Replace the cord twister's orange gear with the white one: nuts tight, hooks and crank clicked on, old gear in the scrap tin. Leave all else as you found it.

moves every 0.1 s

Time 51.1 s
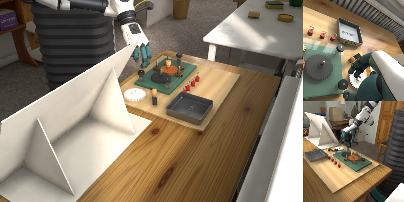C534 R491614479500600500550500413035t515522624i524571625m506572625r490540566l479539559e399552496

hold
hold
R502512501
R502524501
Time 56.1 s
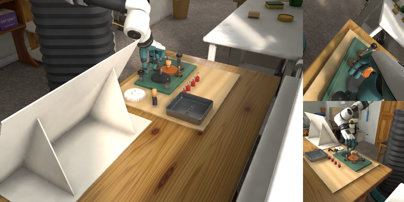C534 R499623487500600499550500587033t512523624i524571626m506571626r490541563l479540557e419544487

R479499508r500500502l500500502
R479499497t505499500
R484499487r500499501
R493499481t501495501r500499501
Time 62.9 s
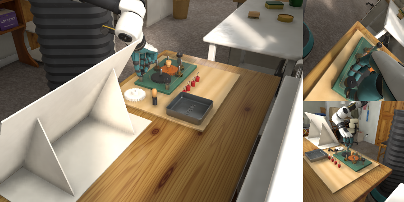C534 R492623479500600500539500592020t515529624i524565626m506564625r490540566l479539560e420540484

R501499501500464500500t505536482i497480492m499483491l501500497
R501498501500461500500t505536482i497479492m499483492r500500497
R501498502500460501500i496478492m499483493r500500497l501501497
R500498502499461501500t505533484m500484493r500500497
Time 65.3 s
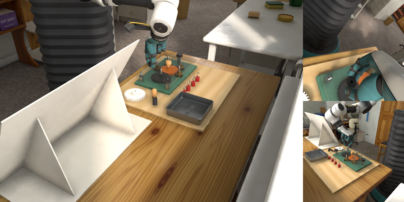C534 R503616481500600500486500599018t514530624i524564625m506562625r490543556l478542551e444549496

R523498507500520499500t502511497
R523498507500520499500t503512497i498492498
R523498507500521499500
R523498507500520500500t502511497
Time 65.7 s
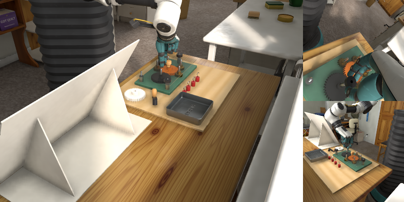C534 R512616484500600500514500599018t515530624i524564625m507562625r490543556l478542551e446550497

R523498507500520500500
R524498507500520499500t502509498i499493498m500498499
R523498507499520499500
R523498508499520500500t502508498
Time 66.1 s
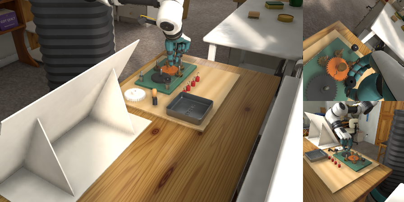C534 R522616486500600500541500591018t516530624i524564626m506562625r490543556l478542551e447551499

R523498508500520500500t501510497
R523498507500521499500t501507498i499494498
R523498507500521499500
R523498507499520499500t502510497i499493498
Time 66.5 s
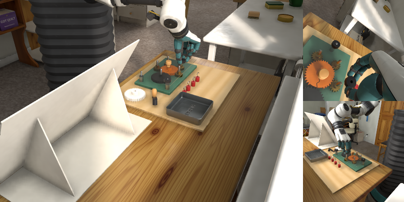C534 R532616489500600500566500575018t515530624i524564625m506562625r490543556l478542551e447553502

R524498507499520500500t502512497i499492498m500497499
R523498507500520500500t502516495i499490497m499495498
R524498508500520499500t502515496
R523498507499520499500t502516495i498489497
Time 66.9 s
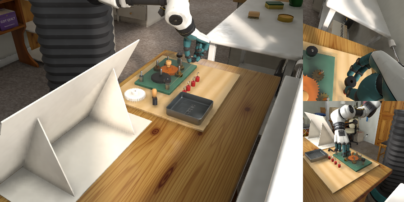C534 R542616491500600501584500554017t515531624i525564625m506562624r490543556l478542551e450556507

R521500507499520500500t502517495m500494498
R518506506500518500500
R514516505500513499500t502515495m500495498
R508526503499507499500t502513496i498490497m500496498
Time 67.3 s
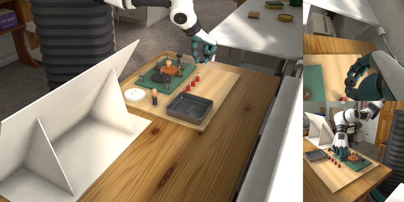C534 R549619493500600501595500532017t515531624i524564626m506562625r490543556l478542551e455559514

R503532502t502511497i498492497m500497499
R500531501t502509497m500498499
R499523501
R499513501t502512497i499491498m500497499
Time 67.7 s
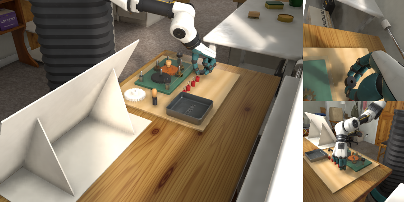C534 R551632493500600500595500530018t515530624i524564625m506562624r490543556l478542551e461557519

R498505502500500500500t503519494i498488496m500494498
Rt503523492i498486495m500492497
Rt503522492
Rt503520494i498487496m500494498
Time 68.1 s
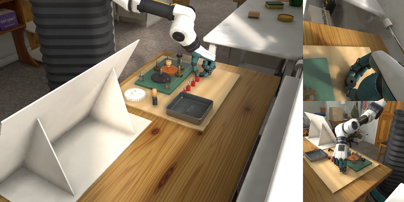C534 R550634494500600500595500530016t515531624i524564625m506561624r490543556l478542551e462557519

Rt502519494
Rt502518494i498488496m500495498
Rt502514496i498490497m500496498
R498497501t502511497i499492498m500498499
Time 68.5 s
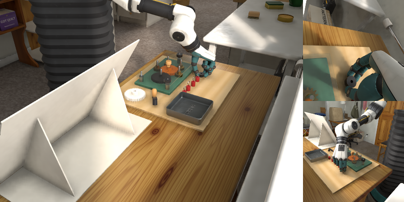C534 R550634494500600500595500530017t515531624i524564625m506561625r490543556l478542551e462557519

Rt502509498
R498497500t502507498i499494498m500499500
Rt501506498i498493498
Rm501500500
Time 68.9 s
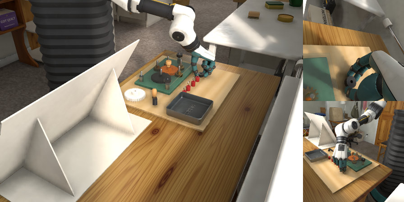C534 R550633493500600500595500530018t515530624i524564625m506562625r490543556l478542551e462557519

Rt501505499i499495499m500499500
Rt501502500i500498500m500499500
Rt500499500i501501500m500501500
Rt500497500i500503500m500504500
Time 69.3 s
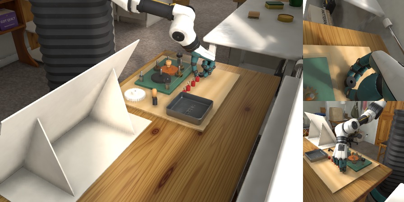C534 R550633493500600500595500530020t515529624i524565626m506562625r490543556l478542551e462557519

R499495501500501500500t500495500i500505500m500506500
R499481501500505500500t500494500i500507500m500507500r500500503l501498502
R498466501500510500500t500496500i500504500m500505500r500499504l500499503
R494459499500515500500m500503500r500498507l501498506
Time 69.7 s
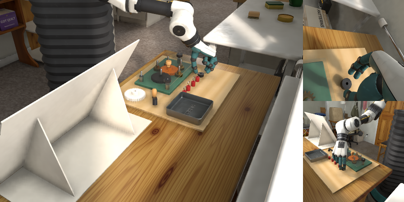C534 R550627493500600500597500524033t515523624i524571626m506570625r490542558l478540553e456560518

R490461495500519500500r500499504
R480473485500520500500r500501503l500500503
R471486477500520500500r500500502l500500502
R463494472500520500500r500500502
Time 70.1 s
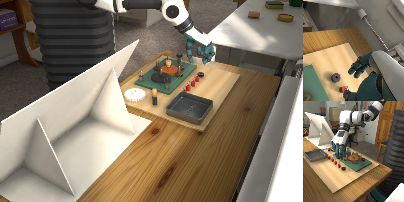C534 R543616488500600500600500497034t515522624i524571626m506571625r490542564l478540558e443563512

R462496472500519500500
R462496471500519500500r500499501l501500501
R462496470500519500500r500499501
R462496471500520500500
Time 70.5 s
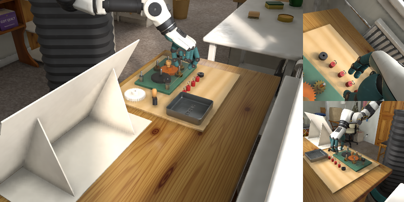C534 R528615476501600500596499471034t515522624i524571626m506571625r490541565l479539559e427560502

R464496472500519501500
R472496478500515500500
R480497484500514500500
R489499493500523500500
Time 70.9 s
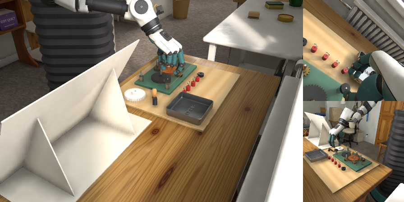C534 R516614466501600500587499450034t515522624i524571626m506571625r490540566l479539559e416553494

R496499498500534501500
R500499502500542501500
R502498502500543500500
R501499502500544500500
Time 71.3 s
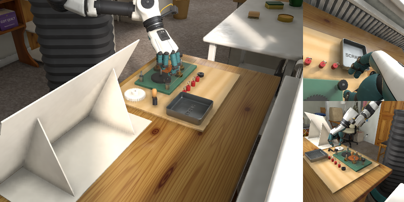C534 R515614465501600500550500413034t515522624i524571626m506571625r490540566l479539559e423561503

R501499501500544501500
R501499502500543501500
R501499502500544501500
R500499503500544501500
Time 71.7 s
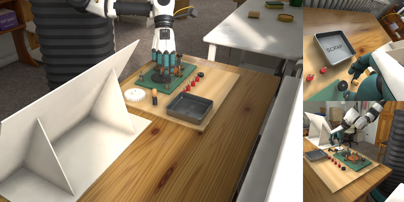C534 R515614465501600500492500400034t515522624i524571626m506571625r490540566l479539559e439566514

R500498503500542501500
R500498503500535501500
R500498502500525501500
R500499502500513501500
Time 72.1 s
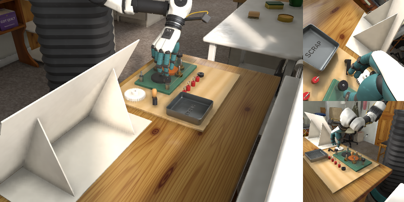C534 R515614465500600500446500416034t515522624i524571626m506571625r490540566l479539559e455562520

R500498501500505500500
hold
hold
hold
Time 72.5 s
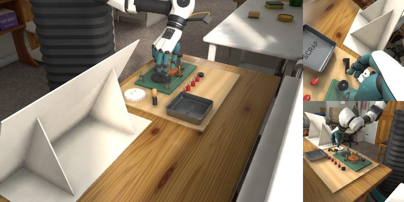C534 R516614465500600500442500418034t515522624i524571626m506571625r490540566l479539559e456561520

R499509501
R499520501
R499522502
R499515502
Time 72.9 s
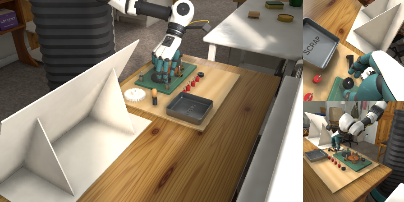C534 R516622465500600500442500418034t515522624i524571626m506571625r490540566l479539559e458561522

R499507501
hold
hold
hold
Rt500505500i500494500m500495500
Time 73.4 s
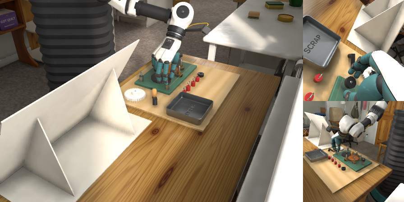C534 R516623465500600500442500418034t515523624i524571626m506571625r490540566l479539559e458561522

R499498501500499500500
R499498501500496500500i500493499m500495500
R499498501500491500500t500504500m500496500
R499498500500476500500t500504500i500498500
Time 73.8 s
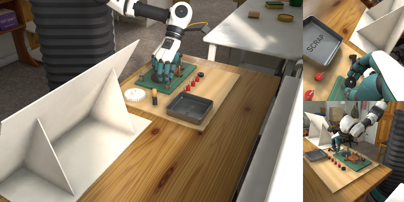C534 R516623465500600500450500413022t515528624i524564625m506565625r490540566l479539559e456562522

R499498501500461500500t500505499i499497499m500498499
R498498501500450500500t502520493i498489497m500491496r500500498l500500498
R498498501500445499500t504534485i497482493m499485492r500500497
R498498501500443499500t504536483i497479492m499483492r500500497l501500497
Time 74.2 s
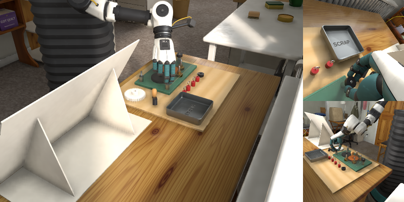C534 R515623465500600500518500402016t517532623i524563625m505562624r490540563l479539558e437567516

R499498500500443499500t502534484i497479492r500500497
R499497500500444500500t501531486i497480493m501486494r500500497l501501498
R499497500500445500500t500528488i497483494m501488495r500500497l500500498
R499497500500451499500t499521492i497487496m501490497r500500497l500500498
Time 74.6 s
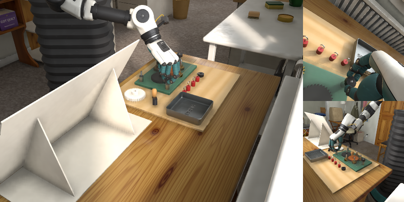C534 R515623465499600500581500442015t517532623i525563625m506562625r490540560l479540555e420561502

R500498501501462499500t498515495i497490497m500493498l500500498
R500498501501478499500t497510497i498492498m500495498r500501497l500501498
Rt497506498i498494498m500496498l500501498
Rt498504499i499495499m500498499
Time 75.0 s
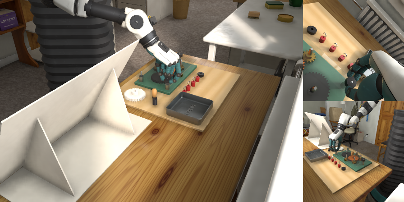C534 R515623465500600500594500466018t515531624i524563626m506563625r490541557l478541552e417555496

R499498500500500500500t498503499i499496498r500502499l500501499
Rt499507498i499494498m500496499
Rt500512497i498492498m500494498
Rt500506499i499496499m500497499
Rt500499500i500500501m500501500r500499500
Rt500497500i500502500m500503500
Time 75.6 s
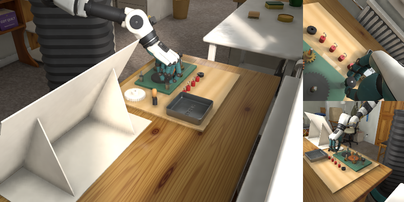C534 R515623465500600500594500466020t515530624i525564626m506564625r490542556l478542551e417554495

Rt500495500i500504500m500504500
R501499499t500493500i499507499m500507500r500499502l500499502
R504499494t500495500i499507499m500505500r500497503l500498504
R507499490i499504499r500499506l500499503
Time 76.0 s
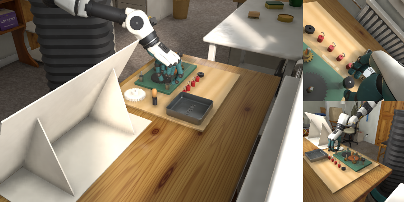C534 R516623463500600500594500466033t515523624i524572625m506571625r491540559l478540554e418555495

R509498488i500501500m501501500r500500504l501498503
R512498489i500499500r500500503l501498503
R516498492r500500502l501499503
R519498499t501503500r500500502
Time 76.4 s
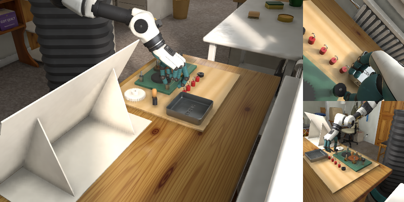C534 R521623459500600500594500466036t513521624i524571625m507571625r491540563l479538558e424555497

R520498508t502504500r500500502
R514498516l500500501
R505499522t505503500r499500502
R495499521t506499501l500501501
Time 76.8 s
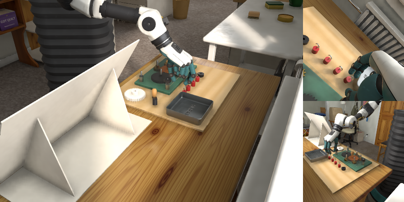C534 R526623464500600500594500466030t515527624i524571625m507571625r490540566l479538559e429558500

R485500516t505497501
R480499506t502496501
R480499496t500497500
R486498487t498496500
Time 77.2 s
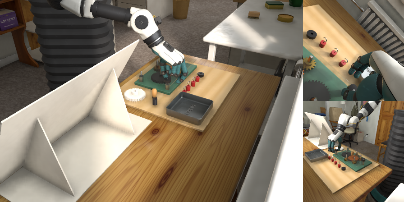C534 R519623466501600500594500466033t521523625i524571625m507571625r490540566l479539559e421557498

R495498481t496497500
R504498481t493499500
R514498486t493504500
R520498496t495507499
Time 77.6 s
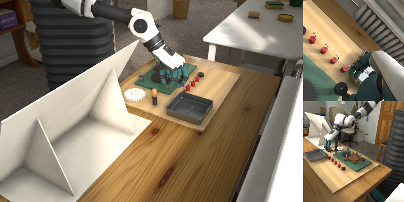C534 R520624459500600500594500466039t513517625i524571625m507571625r490540566l479539559e424555497

R521497506t498508499
R515497515t501506499
R507497521t504506500
R497498522t507502500
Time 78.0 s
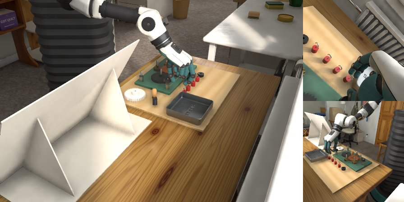C534 R526623464500600500594500466027t510529623i524571625m507571625r490540566l479539559e429558500

R486500518t508497501
R480500507t506494501
R480499496t502493501
R485499486t498492501
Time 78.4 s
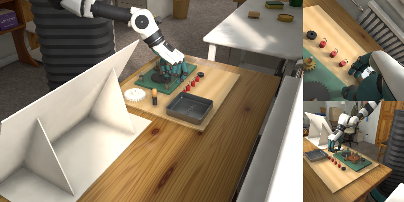C534 R519623466501600500594500466031t522525624i524571625m507571625r490540566l479539559e421557498

R494499481t495494501
R504499480t492496501
R514498485t492502500
R520498496t495506500
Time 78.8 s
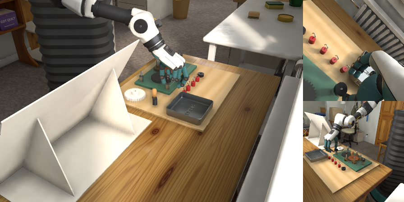C534 R521623459500600500594500466039t513517625i524571625m507571625r490540566l479539559e424556497

R521497507t498507499
R515497516t501507499
R506497521t505507500
R496498522t508503500
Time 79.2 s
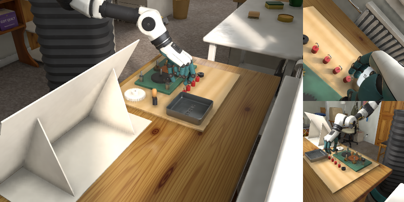C534 R526623464500600500594500466027t510529623i524571625m507571625r490540566l479539559e429558500

R485500517t508497501
R480501508t506494501
R479501496t503491502
R485499487t500493501
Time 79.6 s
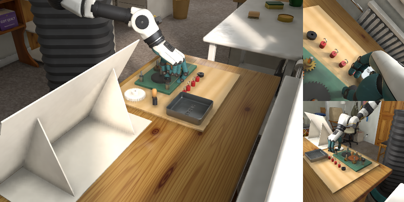C534 R519623466501600500594499466031t522525624i524571625m507571625r490540566l479539559e422557498

R493499481t496493501
R503499480t492496500
R514498485t491501500
R520497495t493506499
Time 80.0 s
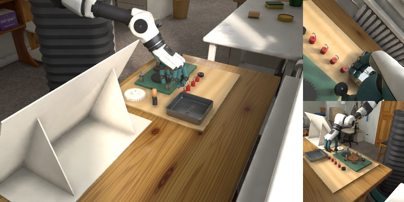C534 R520624459500600500594500466042t513514625i524571625m507571625r490540566l479539559e424556497

R521497506t497508499
R515497515t501510499
R507497522t505509500
R496498523t509505500
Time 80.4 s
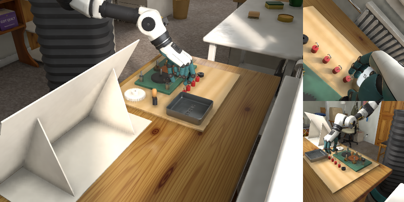C534 R526623464501600500594500466027t509529623i524571625m507571625r490540566l479539559e429558500

R486500518t510499501
R480501507t507495501
R479500496t504492502
R484500487t500491502
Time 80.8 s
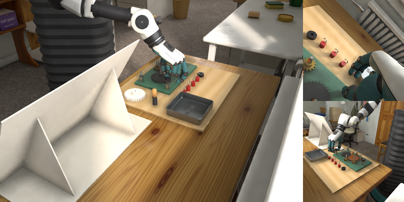C534 R519623466501600500594499466030t523527624i524571625m507571625r490540566l479539559e421557498

R493499481t497493501
R504499480t492496500
R514498485t491501500
R520498495t492506499
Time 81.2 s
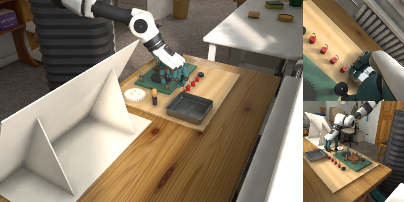C534 R520624459500600500594500466042t514515625i524571625m507571625r490540566l479539559e424556497

R521497507t496509499
R515497516t500508499
R505498521t503505500
R494498520t504500501
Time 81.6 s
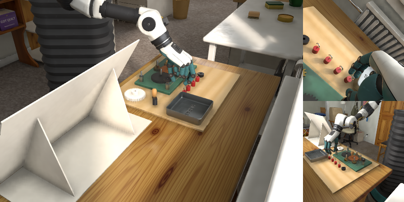C534 R526623465500600500594500466029t513528624i524571625m507571625r490540566l479539559e429558501

R485499516t504497501
R480499506t502495501
R479499496t500495500
R482498489t498496500
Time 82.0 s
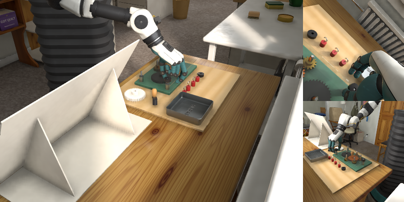C534 R518623466500600500594500466034t517523624i524571625m507571625r490540566l479539559e421557498

R488498488t497498500
R494498494
R497499503t499501500
R499498508t500501500
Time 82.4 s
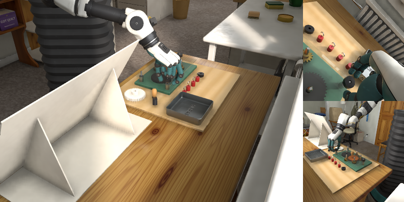C534 R515623464500600500594500466034t515522624i524571625m507571625r490540566l479539559e418554495

hold
R500498503
hold
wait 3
R501499501
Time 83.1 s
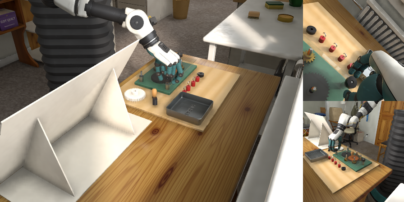C534 R515623465500600500594500466034t515522624i524571625m507571625r490540566l479539559e417555496

hold
R501499502
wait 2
R500498501
R499497501t500505500i500496500m500495500
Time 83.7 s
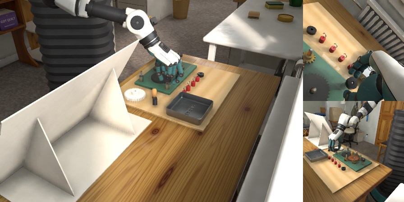C534 R516623465500600500594500466034t515523624i524571625m507571625r490540566l479539559e418555496

R498496501
R498496501500498501500t500505500i500496500m500495500
R499497501500495501500t500505500i500496500m500495500
R500498501500488500500i500496500
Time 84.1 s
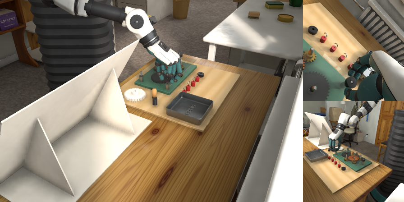C534 R515623465500600500595500469022t515528625i524566625m507565625r490540566l479539559e417554495

R500499501500478500500t501509497i500497499m500496498r500500499
R499498500500471500500t503527489i498489496m499488494r500500497l500500498
R500498500500469500500t505538482i497482494m499482491
R500498500500470500500t505537481i497481493m499481491r500500497l501500497
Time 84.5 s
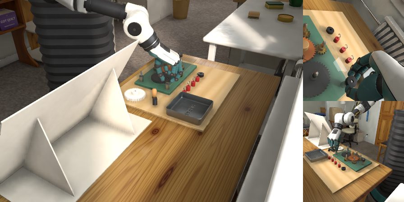C534 R515623465499600500600501503017t516533623i523565625m506563624r490540564l478539558e420549491

R501497501500471500500t504538480i497479492m499480490r500500497
R500497501500472500500t503535482i497481492m499482491l501501498
R500497501500473500500t502530486i498483494m499485493r500500497l501501498
R501497502500479500500t501525490i498487496m499487495l500500498
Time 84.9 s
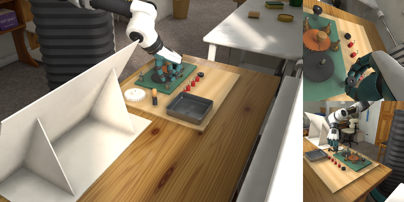C534 R515623465500600500591500541016t517533623i524564625m506563624r490540561l479540555e429547490

R501497502500489500500t500521492i498490497m499490496r500501497l500500498
R500496502t499517494i498492497m500492497r500501497l500500498
R500495502t499514495i499494498m500494497l500501498
R500495501500500500500t499512496m500494498r500501498
